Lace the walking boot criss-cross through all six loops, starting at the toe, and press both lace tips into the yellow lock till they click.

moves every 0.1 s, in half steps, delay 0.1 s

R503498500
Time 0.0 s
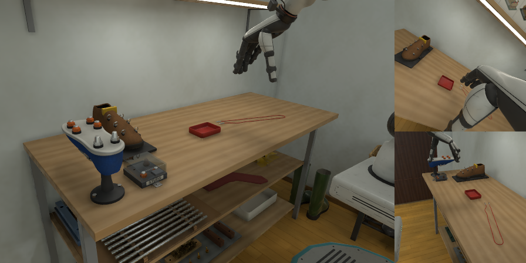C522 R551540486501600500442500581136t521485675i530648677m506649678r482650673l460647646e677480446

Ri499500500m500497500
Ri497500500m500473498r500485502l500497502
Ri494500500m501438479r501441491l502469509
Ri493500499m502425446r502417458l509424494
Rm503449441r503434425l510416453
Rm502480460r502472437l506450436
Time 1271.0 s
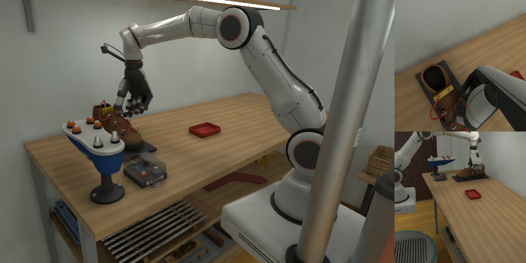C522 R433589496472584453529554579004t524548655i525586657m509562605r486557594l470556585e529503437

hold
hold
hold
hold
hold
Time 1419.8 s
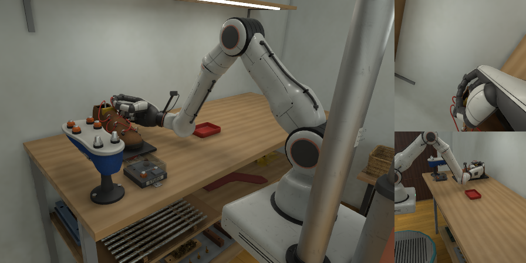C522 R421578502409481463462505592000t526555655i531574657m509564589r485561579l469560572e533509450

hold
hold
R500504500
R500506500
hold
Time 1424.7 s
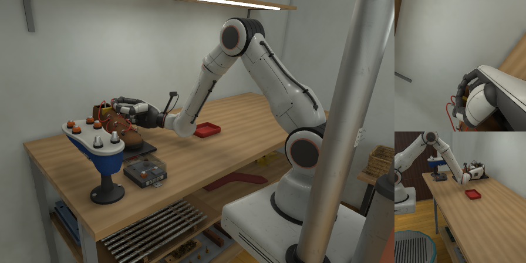C522 R421581502408485463461506592000t527555655i531574657m509564589r485561579l469560572e533509450

R500488500
hold
R500490500
hold
hold
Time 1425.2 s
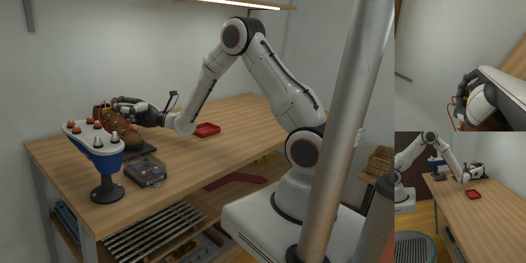C522 R421580502408485463461506592000t524555655i531574657m509564589r485561579l469560572e533509450

hold
R500494500
R500496500
R500498500
R500500500
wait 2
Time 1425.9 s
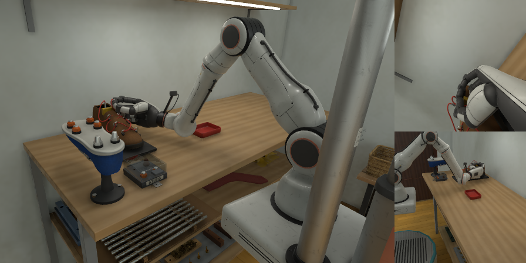C522 R421580502409485463461506592000t524555655i531574657m509564589r485561579l469560572e533509450

R500500500t502511494i498490493m500500502r500500501l501499501
Rt501505497i497496496m500499507r500498506l502497504
Rt500497499i495507499m500497511r500497512l501498507
Rt500494500i497510500m499500509r500499508l501498507
Ri498510501m499500509r500500503
Rt499495501i498507501r500500503l500499502
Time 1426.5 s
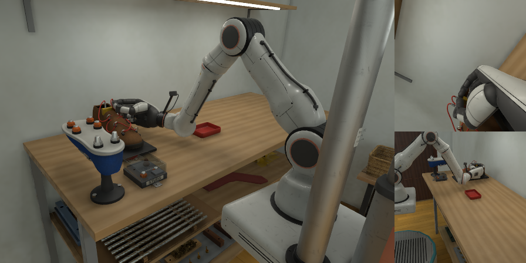C522 R421581502409485463461506592000t524551654i526582656m509562600r486558590l470557580e533509450

Rt500499500i499502500m500500503l500500502
Ri500499500m500500501r500500503l500500502
Rr500499502l501500503
R504496499
R507496502l501499502
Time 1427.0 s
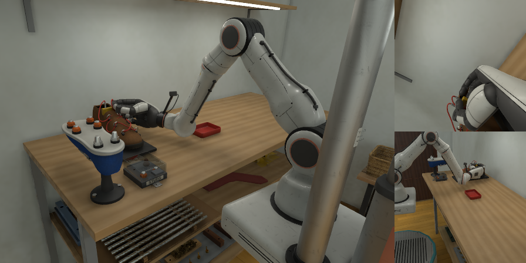C522 R421581502409485462461506592003t524549655i525585657m509562605r486557594l470556584e533509450

R511494503
R514494504
R517492504
R520492507501500499500t500499500i500501500
R521492508
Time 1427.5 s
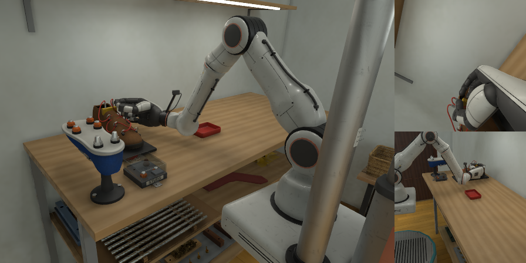C522 R425579503408486463461505592003t524549655i525585657m509562605r486557594l470555585e535508450

R521490508505498493500
R522488507508498488500
R522482507512496481500
R522482504515494475500
R524480505517492471500
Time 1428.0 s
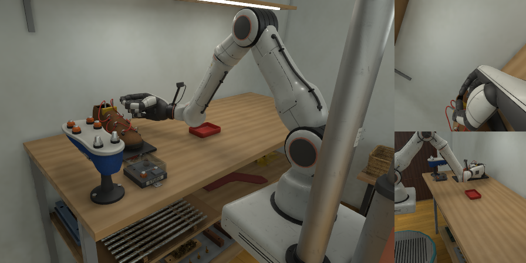C522 R430577505409501459459503591004t524548655i525586657m509562605r486557594l470555585e543501447

R524480505518492470500
R522478507518494470500
R521480505518494470500
R520480504517492471500
R520482504515494472500
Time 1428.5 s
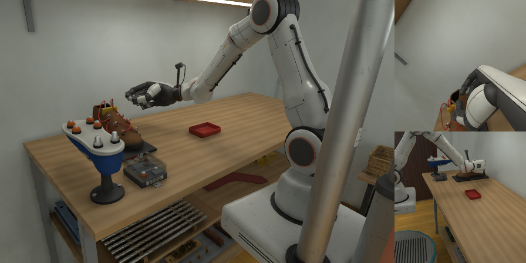C522 R436574507416533456454501589004t524548655i525586657m509562605r486557594l470555585e552492439

R517486504515496478500
R511488501511496485500
R507494499506498489500
hold
hold
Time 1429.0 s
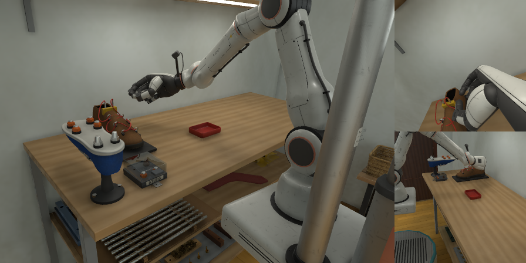C522 R439573508423547457452500588004t524548655i525586657m509562605r486557594l470555585e555490435

R501498499
hold
R506496503500498500500t500494500i499505499
R511492506501496499500t500489500i499510499
R519486515504496496500t500489500i499510500
R527480521506494492500i499506500
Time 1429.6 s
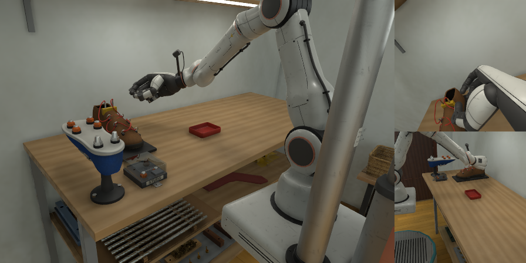C522 R441572509424549457450500587019t524538655i524595656m509562605r486557594l470555585e556490435

R534476526506492492500
R537474529506490492500
R533480524505492490500
R523486517505494493500
R514490509
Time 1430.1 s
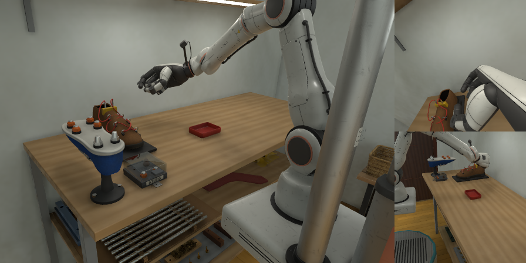C522 R450567516432557454444500583022t524536655i524597656m509562605r486557594l470555585e559489437

hold
hold
hold
hold
hold
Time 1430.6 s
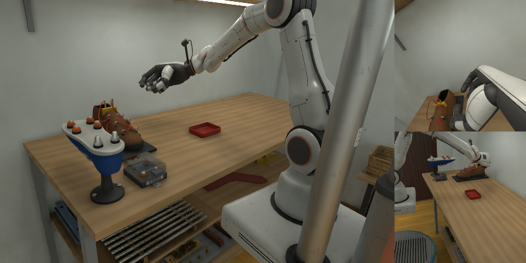C522 R450567516432557454444499583022t524536655i524597656m509562605r486557594l470555585e559490437

hold
hold
hold
hold
hold
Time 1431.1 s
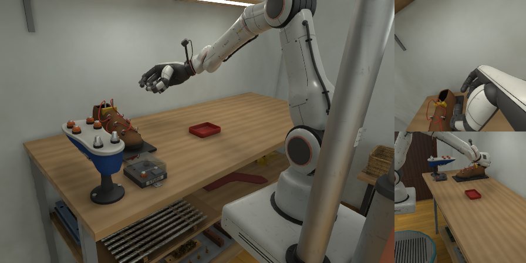C522 R450567516432557454444499583022t524536655i524597656m509562605r486557594l470555585e559490437

done
